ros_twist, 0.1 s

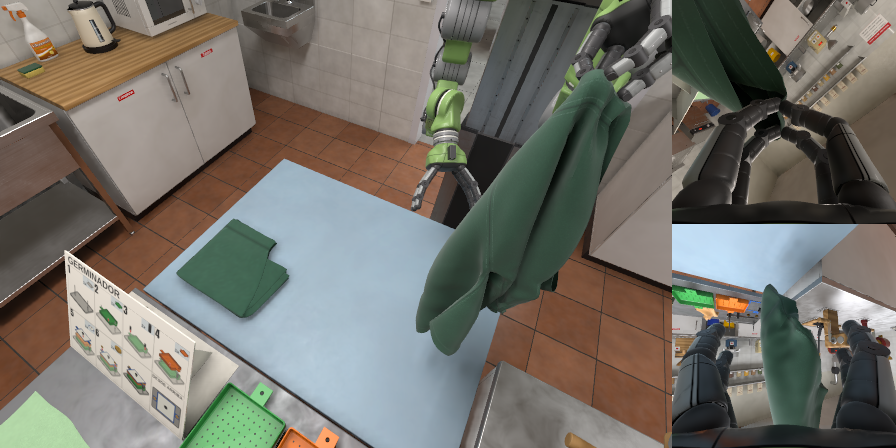R 531 -31 1160, 71 41 -57, -50 86 0, 126, tips 18 -74 147, 18 74 147, -18 74 147, -18 -74 147. L 675 108 1573, 94 1 -34, 26 65 71, 0, tips 17 1 142, 18 -9 147, -18 -8 146, -18 4 143. Base. Camera 1151 22 1764, -55 -32 -77, -51 86 1

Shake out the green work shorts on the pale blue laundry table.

right_twist: {linear: {x: 0.000, y: 0.000, z: 0.000}, angular: {x: 0.00, y: 0.00, z: 0.00}}
right_gripper: {position: 0.126}
right_thumb: {thumb_x: 0.000, thumb_y: 0.000, thumb_z: 0.000}
right_index: {index_x: 0.000, index_y: 0.000, index_z: 0.000}
right_middle: {middle_x: 0.000, middle_y: 0.000, middle_z: 0.000}
right_ring: {ring_x: 0.000, ring_y: 0.000, ring_z: 0.000}
left_twist: {linear: {x: -0.003, y: -0.017, z: 0.002}, angular: {x: -0.48, y: 0.05, z: 0.19}}
left_gripper: {position: 0.000}
left_thumb: {thumb_x: 0.000, thumb_y: 0.000, thumb_z: 0.000}
left_index: {index_x: 0.000, index_y: 0.000, index_z: 0.000}
left_middle: {middle_x: 0.000, middle_y: 0.000, middle_z: 0.000}
left_ring: {ring_x: 0.000, ring_y: 0.000, ring_z: 0.000}
cmd_vel: {linear: {x: 0.000, y: 0.000}, angular: {z: 0.00}}
